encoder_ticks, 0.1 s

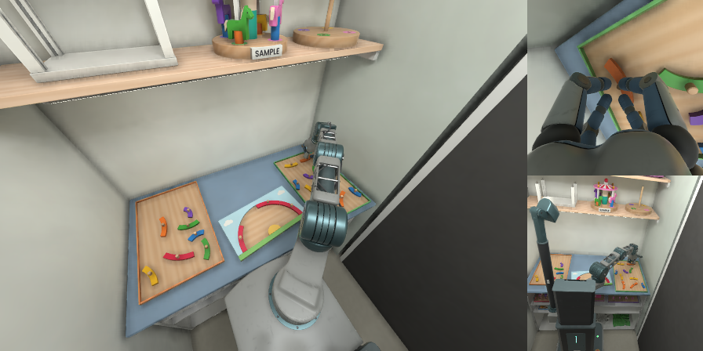R joints 53 -11 74 35 -11 49 -145, 669 -520 59, 35 -14 -92, -34 90 -27, 25, tips 0 -22 158, 22 0 157, 0 22 157, -21 0 158. Torso joints 571. Base. Camera 12 128 784, 62 -30 -73, -44 -90 0
2649,1921,2894,2443,1920,2606,402,25,0,-22,158,22,0,157,0,22,157,-21,0,158,571,0,0,2048

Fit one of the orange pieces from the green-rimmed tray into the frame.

2646,1924,2903,2437,1921,2602,401,25,0,-22,158,22,0,158,0,22,157,-21,0,158,571,0,0,2048
